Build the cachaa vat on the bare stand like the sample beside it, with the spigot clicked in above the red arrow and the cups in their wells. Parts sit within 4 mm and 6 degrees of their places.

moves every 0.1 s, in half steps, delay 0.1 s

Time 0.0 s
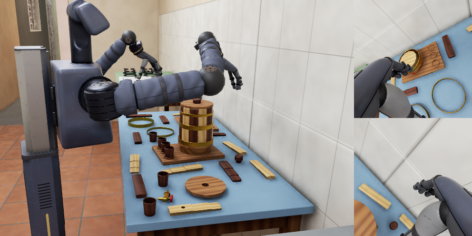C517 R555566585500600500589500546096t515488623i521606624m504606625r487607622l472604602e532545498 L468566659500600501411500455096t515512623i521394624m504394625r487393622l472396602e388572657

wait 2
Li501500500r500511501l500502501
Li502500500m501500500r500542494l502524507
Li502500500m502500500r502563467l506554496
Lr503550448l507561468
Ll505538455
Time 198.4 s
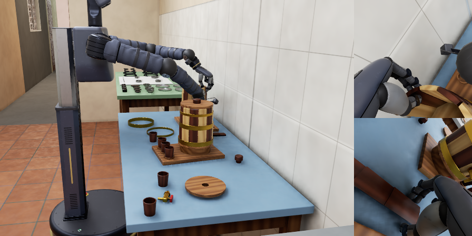C517 R535642656486599498517500401047t515516625i524578625m506578626r490540566l479539560e492551631 L546591711504600502404503526005t515464624i524445626m507444625r490457556l478458551e460541769

Rt500506500i500495500 Lt501494499i499503499m500502499
Rt500506500i500495500m500495500 Lt500501500i500499500m500499500
Rt500505500i500495500m500494500 Lt500502500i501498500m500498500
Rt500500499i500495500m500497500 Lt500503500i500497500m500497500
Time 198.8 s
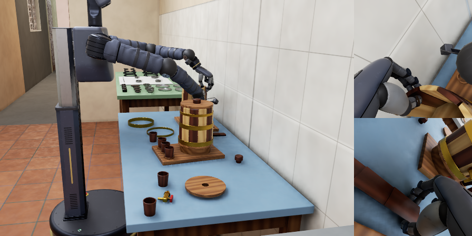C517 R535642656486599497517500401037t515521625i524573625m506573626r490540566l479539560e492551631 L545591710504600502404503526008t514466625i524443626m507442625r490457556l478458551e460541769

Ri500495500m500500499 Lt500504500i500496500m500496500
Rt500507499i500499500m500497499 Lt500509500i500489500m500491500r500502504l500501504
Rt501517497i499496499m500494498r500500497l500500498 Lt501506500i500491500r500501504l500501503
Rt502524495i499492498m500489497l501500497 Lr500502507l501502506
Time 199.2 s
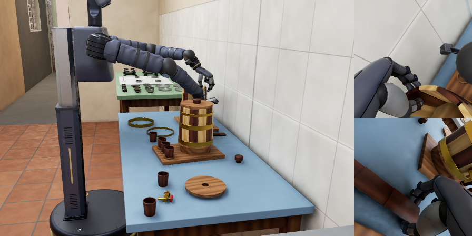C517 R535641656486599497517500401035t515521624i524571626m506572625r490540566l479539560e492551631 L546591710504600502404503526022t514472624i524436626m507435625r490458558l478459553e460541769

Rt502523494i499490497m499488496r500500497 Ll500501503
Ri499489497r500500497l501501497 Lr500500504l500500503
Rr500500497 Lr500500502l500500502
Rr500500497l500500498 Lr500500502l501501502
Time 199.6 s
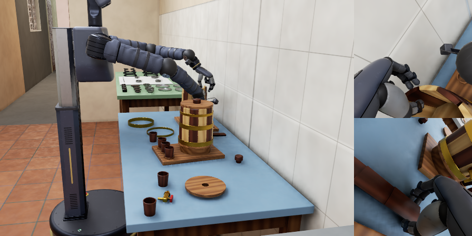C517 R535642656486599497517500401032t515523624i524571625m506571625r490540562l479540556e492551631 L546591710504600502404503526027t515474624i524432626m507432625r490459564l478460557e460541769

Rr500500497l500500498 Ll501500501
Lr500500501l501500501
Rr500501497l500501498 L500498500r500500501
L500494500
L500486500
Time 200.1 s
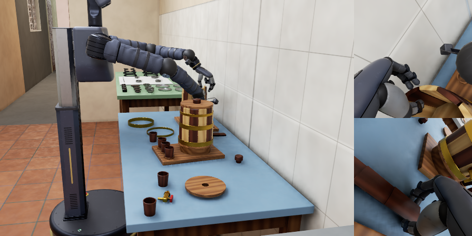C517 R535642656486599497517500401032t516523624i524571625m506571625r490541558l479540553e492551631 L546591710504600502404503526027t515474624i524432626m507432625r490460566l479461559e460541769

R500498500t501521494r499501499l500501498 L498478500e502482502
R500494500 L498468498
R498490500 L496460496
R498476500r500501499 L491452491498500502500
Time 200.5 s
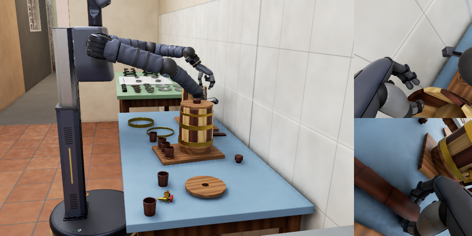C517 R535641656486599497517500401032t515523624i524571625m506571625r490542556l478542551e492551631 L546587710504600502404503526027t515474624i524432626m507432625r490460566l479461559e460538770

R500464500502498500500 L489444487494498504500
R498454500506494502500 L483438479492498506500
R496448498514490501500 L478432475493500508500
R494446496524482503500e516444429 L476430471491500509500
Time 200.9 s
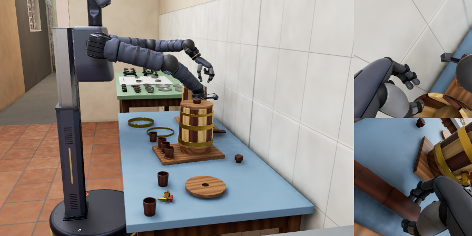C517 R534634656485599499519502402032t515523624i524571625m506571625r490543556l478542551e494546627 L543575708501600499403501525027t515474624i524432626m507432625r490460566l479461559e460533770

R492450498532474504500e509444415 L476428469491498509500e508462496
R488454499538468504500e500456404 L474430468491498509500
R488456501544464505500e490464394 L474430468491500509500
R488456501546462505500 L472434466491500511500
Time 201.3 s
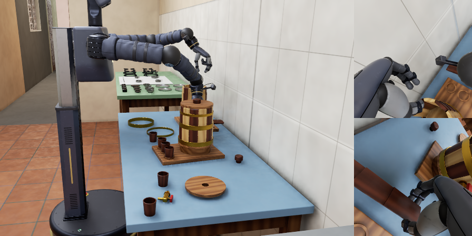C517 R533624657482597518536523410032t515523624i524571625m506571625r490543556l478542551e496535609 L538560701495600492403497524027t515474624i524432626m507432625r490460566l479461559e461526768

R488458501546462505500 L470434464491500509500
R486460501546462505500 L468438462491498509500
R486460501546464505500 L467440460491498509500
R486462503544464505500 L465444458491500509500
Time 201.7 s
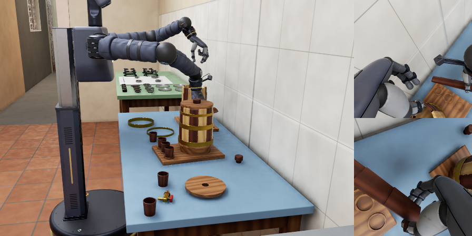C517 R529613658467583545558555441032t515524624i524571625m506571625r490543556l478542551e490532584 L530545692488598484403492524027t515474624i524432626m507432625r490460566l479461559e463518764

R486462503544462505500 L463450456491500509500
R486462505546462505500 L463460458491500509500
R486464505546464505500 L467472460493500508500e503480486
R486464507546464505500 L474486468494498506500
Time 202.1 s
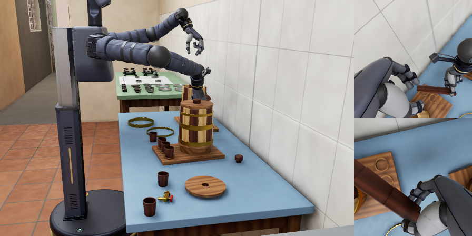C517 R526605659452566557566570474032t515524624i524571625m506571625r490543556l478542551e485535575 L523535683483596478404489525027t515474624i524432626m507432625r490460566l479461559e464515762

R486464507546462505500 L481496477496498504500
R485466509546462503500 L487506487
R483466509546462503500 L496508494
R483464511546462505500 L498506498
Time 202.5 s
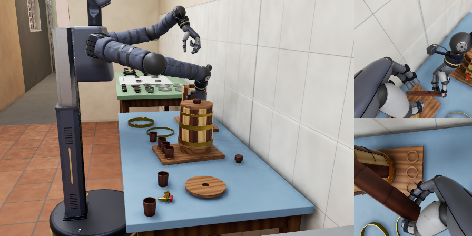C517 R522597661434544560565574517032t515524624i524571625m506571625r490543556l478542551e482541571 L519534678480595475404486524027t515474624i524432626m507432625r490460566l479461559e464513760

R483464511546462505500e507532524
R483464513546462505500e512530533
R483464513546462505500
R483462513546462505500
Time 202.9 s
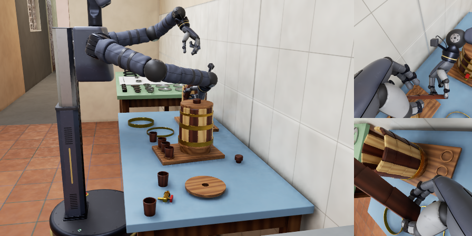C517 R517587663415519549549561562032t515524624i524571625m506571625r490543556l478542551e483551578 L519535677480595475404486524027t515474624i524432626m507432625r490460566l479461559e464514760

R483464513544464503500
R485468513540466504500e514536559
R487472511534472504500
R488480507524480503500
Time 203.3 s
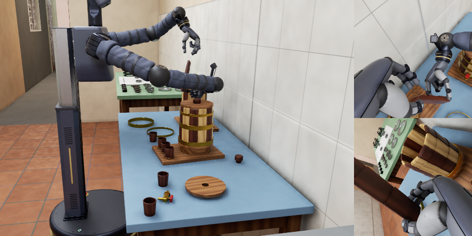C517 R514580665405505531530541586032t515523624i524571625m506571625r490543556l478542551e486556587 L519535677480595475404486524027t515474624i524432626m507432625r490460566l479461559e464514760

R494484504516486501500
hold
R498498502502498502500
hold
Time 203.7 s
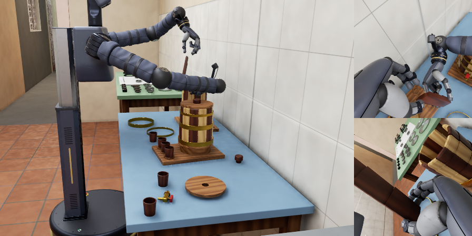C517 R512576666402501520520529594032t515523624i524570625m506571625r490543556l478542551e487558594 L519535677480595475404486524027t515474624i524432626m507432625r490460566l479461559e464514760

Rt500521494m500488496
Lt500495500i499506500m499504500
L498504500498500500500m499505500
L494512500498500498500t500495500i500507500m500505500
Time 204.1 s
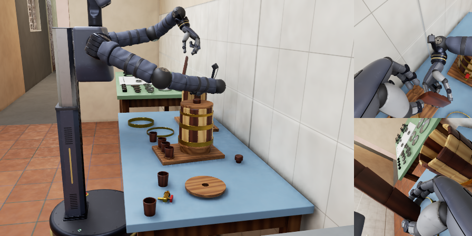C517 R512577666402500520519529594032t514523624i524570625m506571625r490543556l478542551e487558594 L519535677480595475404486524025t515473624i524433626m507433625r490460566l479461559e464514760

L492522498498500498500t500496500i500507500m500505500
L490530495498500498500t500496500i500507500m500505500
L490534493498498498500t500496500i500507499m500505500
L492532493t500495500i500507499m500505500
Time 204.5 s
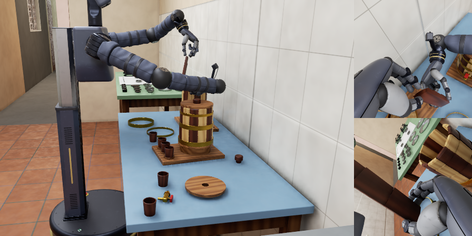C517 R512577666402500520520530594032t514523624i524570625m506571625r490543556l478542551e487558594 L517539677481595474404488524011t515467625i524442626m506440625r490460566l479461559e464517762

L494524494t499500500i500502500m500505500
L496516496m500505499
Rt503521495m500488496 L498508498t500495499i499504499m500501500
L498504498t501486496i498507497m500503498r500500499l500500499
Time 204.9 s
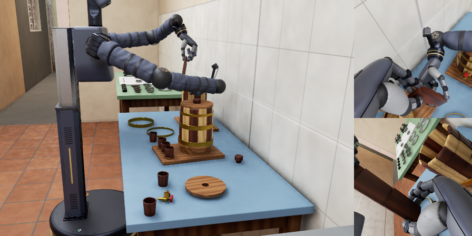C517 R512577666402500521520530593032t514523624i524570625m506571625r490543556l478542551e487558594 L516544675482595473404488524008t515468625i524445626m506446625r490460566l479461559e464520763

Lt502478493i498510496m499506497r500500497l500500497
Lt503475491i497513495m499509495
R500498500 Lr500500497l501500497
Lr500500497l501499498
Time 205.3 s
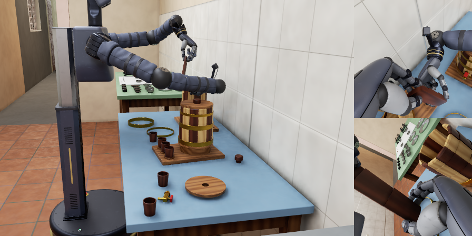C517 R512577666402500521520530593032t514523624i524570625m506571625r490543556l478542551e487558594 L516545675482595473404488523005t515465625i525445626m506446625r490460563l479461557e464520763

Rt502517496i499493498m500491497 Ll501499498
Rt501506499i500498499m500497499 Lr500500497l500500498
Rt500499500i500501500m500501500
Rt500498500i500502500m500502500 Lr500499497l500500498
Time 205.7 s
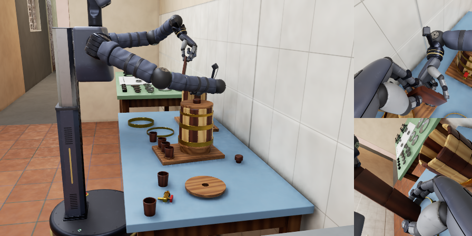C517 R512577666402500521520530593033t514523624i523570625m507571625r490543556l478542551e487558594 L516545675482595473404488523005t515465625i525446626m506446625r490460560l479460554e464520763

Rt500497500i500503500m500503500
Rt500496500i500504500m500504500
Rt501491500i500509500m500508500r500500503l500499504 Lr499499498l500499499
Ri500507501m500507500r500499504l500499503
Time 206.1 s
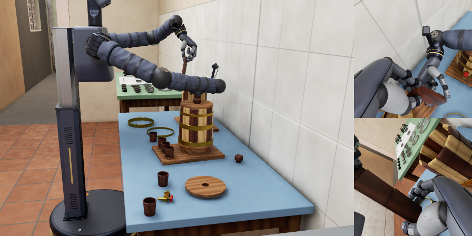C517 R512576666402500521520529594040t514519624i524574625m507575625r490543556l478542551e487558594 L516545675482595473404488524005t514465625i525446626m506446625r490459558l479460552e464520763

Rt501495500m500504500r500498507l501498505
Rr500499504l500500503 Lr500499499l500499499
Rr500500504l500501503
R500500500r500500502l500500502
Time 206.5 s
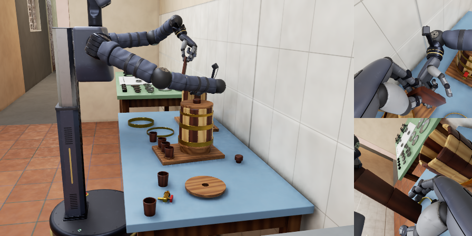C517 R512576666402500521520530594054t515512624i524581626m507581625r490541562l478540556e487558594 L516545675482595473404488524005t514465625i525446626m506446625r490458556l478459551e464520763

R502500500r500500502
R510500497r500500502
R516498495r500500502l500500501
R524494495r500499501
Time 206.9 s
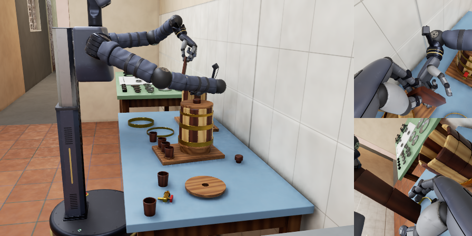C517 R513577665402500520519530594054t515512624i524581626m507581625r490541565l478540558e488558595 L516545675482595473404488524005t514465625i525446626m506446625r490457556l478458551e464520763

R529490490 L500498504
R529478484l501499501 L505498518500496500500
R523462481 L510498537502490500500
R515446475 L516498563504484500500
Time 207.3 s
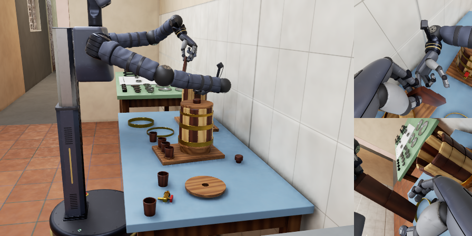C517 R519574663402500521520530594054t515512624i524581626m507581625r490540566l478540559e490556600 L516545677482595473403488523005t514465625i525446626m506446625r490457556l478458551e463520764

R504434472 L521498587508480500500t505476491e475490544
R494426470 L528498604508474500500e471484546
R488424471 L533496614510470499500
R484426471e491472452 L535496618510470499500i496514494
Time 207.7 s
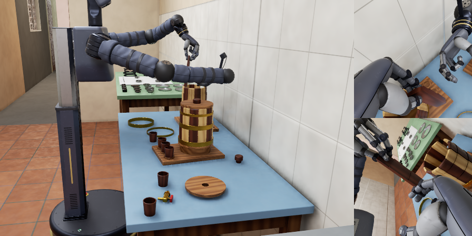C517 R520561657402500521520530593054t515512624i524581626m507581625r490540566l479539559e490550594 L521545694486596475401488507005t515465625i525446626m506446625r490457556l478458551e458518772

R482426473e489470455 L537496618510470499500
R480426473e491470458 L541496618510470499500
R480428473 L545498613510470499500
R482434475 L551502609510470499500
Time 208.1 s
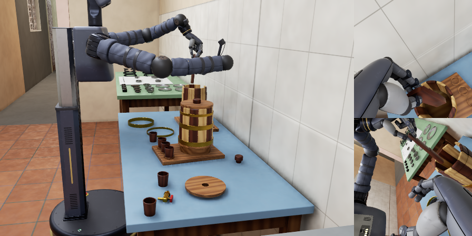C517 R517545651402500521520530593054t515512624i524581626m507581625r490540566l479539559e488544584 L529544720492597479402488484005t515465625i524446626m506446625r490457556l478458551e453517780

R487446479 L554512601510470499500
R491462487 L557530581510470499500
R495476490 L557550555512470499500
R500488496 L549572521512470497500
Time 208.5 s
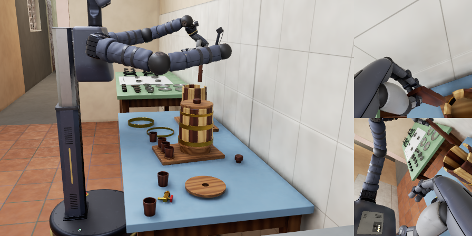C517 R514533647402500521520530593054t515512624i524581626m507581625r490540566l479539559e486540578 L542548743496599485409490459005t515465625i524446626m506446625r490457556l478458551e454518778

R500496498 L538590492510468497500e532526462
L520606469510470497500e532532460
L503606458510472497500
L489592457508476500500
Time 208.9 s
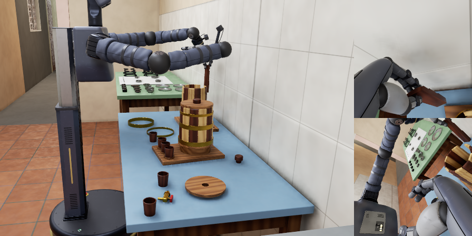C517 R514532646402500521520530593054t515512624i524581626m507581625r490540566l479539559e486540578 L549568741500600492420495440005t515465625i524446626m506446625r490457556l478458551e460525770

L484572463506482500500
L480548469504488500500
L478526475502494500500
L483510483502498500500
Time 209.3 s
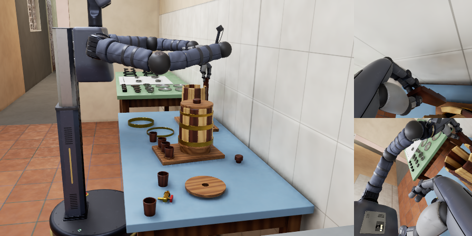C517 R514532646402500521520530594054t515512624i524581626m507581625r490540566l479539559e486540578 L546581734501600496428498431005t515465625i524446626m506446625r490457556l478458551e462530767

L489502489
R500500500 L494500494
hold
hold
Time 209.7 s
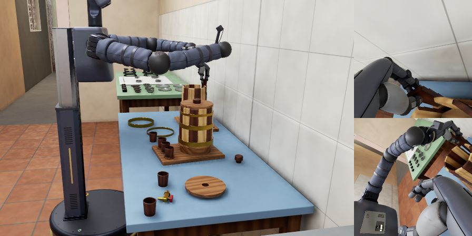C517 R514532646402500521520530594054t515512624i524581626m507581625r490540566l479539559e486540579 L544583732501600497429499430005t515465625i524446626m506446625r490457556l478458551e462531767

L500498500
hold
hold
L500498500498498498500
L500500498498496498500
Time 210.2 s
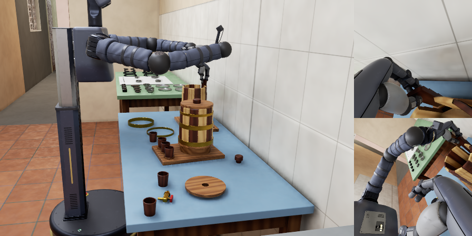C517 R514532646402500521520530594054t515512624i524581626m507581625r490540566l479539559e486540579 L544583732501600497429498430005t515465625i524446626m506446625r490457556l478458551e462531767

L498502498498494498500
L494504492498494498500
L489506489
L487508489
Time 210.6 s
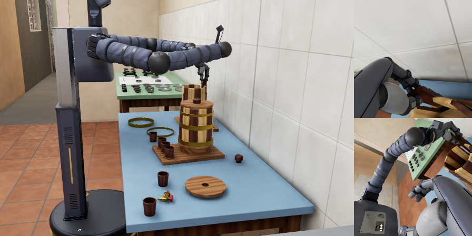C517 R514532646402500520520530594054t515512624i524581626m507581625r490540566l479539559e486540579 L543583731502600495431498427005t515465625i524446626m506446625r490457556l478458551e462532767

L490510493
L492508494
L492504493
L494504494m500508496
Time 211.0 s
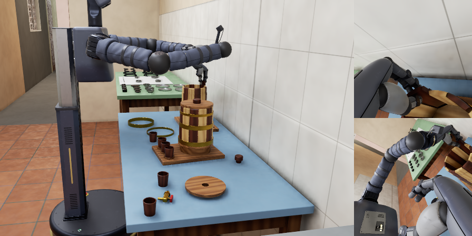C517 R514532646402500521520530594054t515512624i524581626m507581625r490540566l479539559e486540579 L541585729503600495431498427005t515465625i524446626m506446625r490457556l478458551e462533767

L496508496e500496500
L498512498
L500514500
L502520502
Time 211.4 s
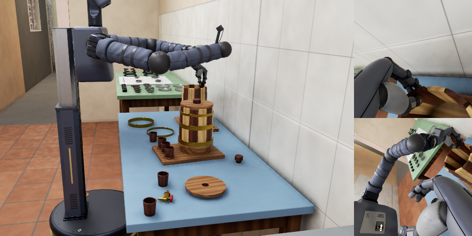C517 R514532646402500520520530594054t515512624i524581626m507581625r490540566l479539559e486540579 L540587728503600495431498427005t515465625i524446626m506446625r490457556l478458551e462533767

L504520504
L502516502
L500510500
hold
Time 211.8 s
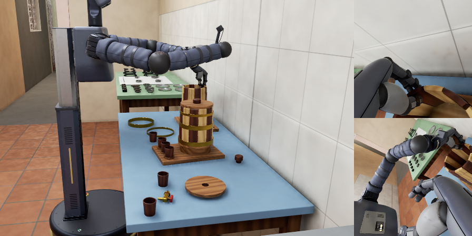C517 R514532646402500521520530593054t515512624i524581626m507581625r490540566l479539559e486540579 L541591728502600495431498427005t515465625i524446626m506446625r490457556l478458551e462535767

hold
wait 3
Lt503488496i498507497m500504498
Lt499500500i500501500m500501500
Lt500502500i500499500m500499500
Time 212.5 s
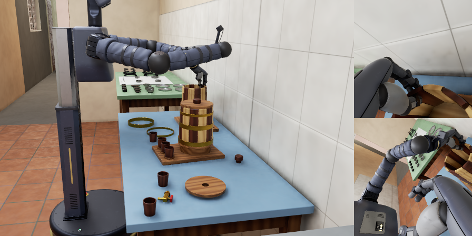C517 R514532646402500521520530594054t515512624i524581626m507581625r490540566l479539559e486540579 L541591728503600495431498427006t515466625i524445626m507445625r490457556l478458551e462535766

Lt500502500i500497500m500497500
Lt500503500i500496500m500496500
Lt501506499i500489499m500492500r500501502l500501501
Lt501513499i499484499m500485500r500503503l501503503
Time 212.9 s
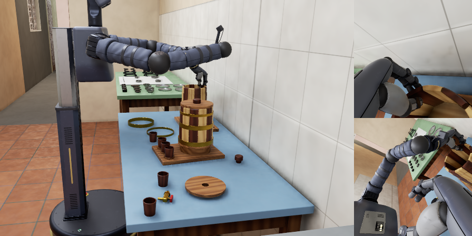C517 R514532646402500521520530594054t515512624i524581626m507581625r490540566l479539559e486540579 L541591728502600495431498427013t514470625i524442626m507442625r490457556l478458551e462535766

Lt501519499i499478499m500478500r500502506l501502505
Lt500515500i500483500m500482500r500501504
Lr500500503l500500502
Lr500500502l500500503
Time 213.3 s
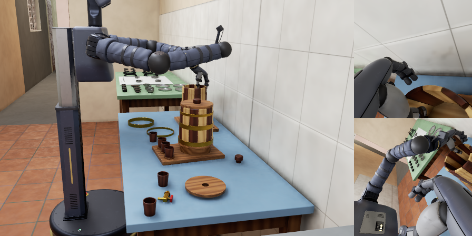C517 R514532646402500521520530594054t515512624i524581626m507581625r490540566l479539559e486540579 L541591728502600495431498427053t515488624i524419625m507420625r490460561l479461556e462535766

Lr500500502
Lr500500502l500500503
Lt500499500r500500502
Lr500500502l501500501
Lr500500502
L500494502
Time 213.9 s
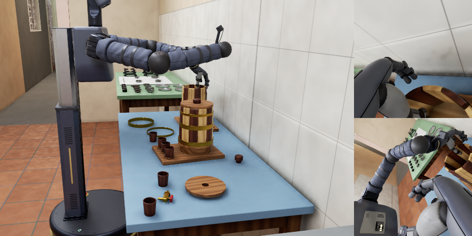C517 R514532646402500521520530594054t515512624i524581626m507581625r490540566l479539559e486540579 L541591728503600495431498427056t515489624i524418625m507418625r490460565l479461559e462535766

L500486502
L496476496500502500500
L491466489500506500500
L482456475500512500500
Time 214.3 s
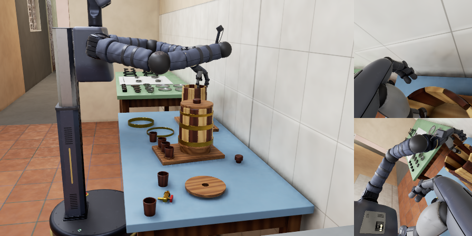C517 R514532646402500521520530594054t515512624i524581626m507581625r490540566l479539559e486540579 L541589728502600495431498428056t515489624i524418625m507418625r490460566l479461559e462534767

L469452458500522500500
L454458439500532500500e495472512
L441466421502542500500
L432476412502548500500
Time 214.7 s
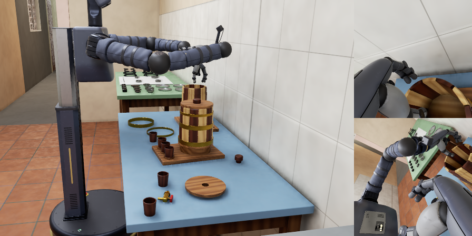C517 R514532646402500521520530593054t515512624i524581626m507581625r490540566l479539559e486540579 L535579720502600495421499439056t515489624i524418625m507418625r490460566l479461559e461529769

L428486406500550500500
L426500406500550500500
L426514404502550500500e509502485
L428524406502550500500
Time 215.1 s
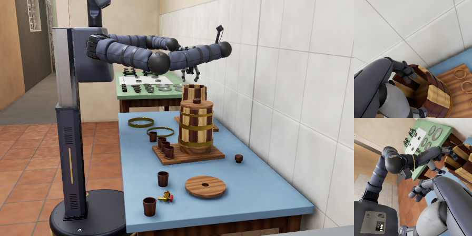C517 R514532646402500520520530594054t515512624i524581626m507581625r490540566l479539559e486540579 L520576700501600496404500471056t515489624i524418625m507418625r490460566l479461559e461528769

L430532408500550500500
L432542410500550500500
L434550412502550500500
L437558414502550500500e516526461
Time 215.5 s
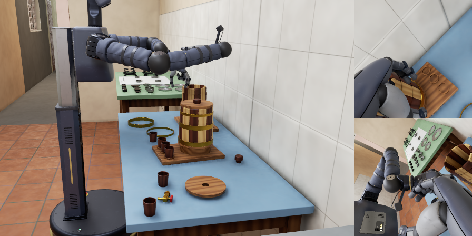C517 R514532646402500520520530594054t515512624i524581626m507581625r490540566l479539559e486540579 L505583680500600497400501508056t515489624i524418625m507418625r490460566l479461559e464531764

L441562413500550500500
L445564413500550500500
L447570415500550500500
L449572417500550500500
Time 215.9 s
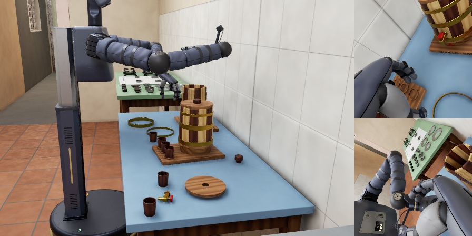C517 R514532646402500520520530594054t515512624i524581626m507581625r490540566l479539559e486540579 L492596661500600499410500544056t515489624i524418625m507418625r490460566l479461559e467538754

L451574417500550500500e508534441
L453574419500548498500e506530438
L457574424502546498500e498548440
L464568436500540500500e485572453
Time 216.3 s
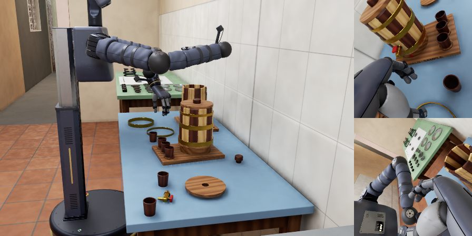C517 R514532646402500520519530594054t515512624i524581626m507581625r490540566l479539559e486540579 L481612643500600500433500574056t515489624i524418625m507418625r490460566l479461559e469546741

L473560452500530500500e476580467
L484544469500520500500e475566480
L491530485e481546489
L498516494498504500500e490524499
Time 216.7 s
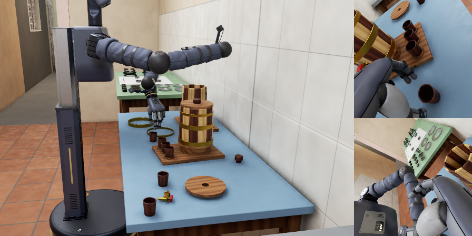C517 R514532646402500520520530594054t515512624i524581626m507581625r490540566l479539559e486540579 L475625632500600501452499588056t515489624i524418625m507418625r490460566l479461559e465561733

hold
hold
hold
L498504502500498498500e494512500
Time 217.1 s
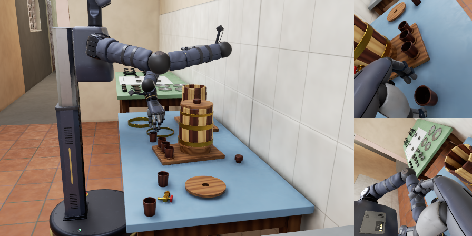C517 R514532646402500520520530594054t515512624i524581626m507581625r490540566l479539559e486540579 L475627631500600500454500589056t515489624i524418625m507418625r490460566l479461559e464564732

L498512502e488522501
L498520500e484528501
L498526500e482530499
L496528502e482532499
